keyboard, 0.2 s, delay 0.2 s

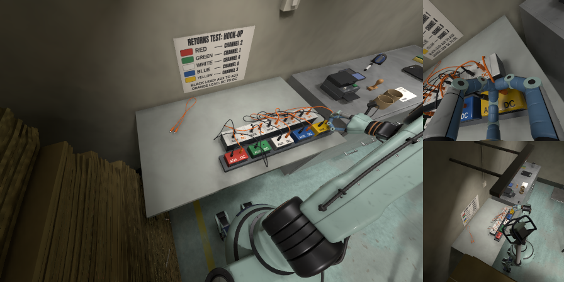R 596 536 479, -42 46 78, 58 80 -15, 0, tips 0 -2 132, 8 5 132, -7 4 132. Base. Camera 1503, 0 85 53, 100 0 0

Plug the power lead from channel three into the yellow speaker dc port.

> f5 z12 thumb 0 3 -2 index -3 -2 -4 middle 3 -2 -4
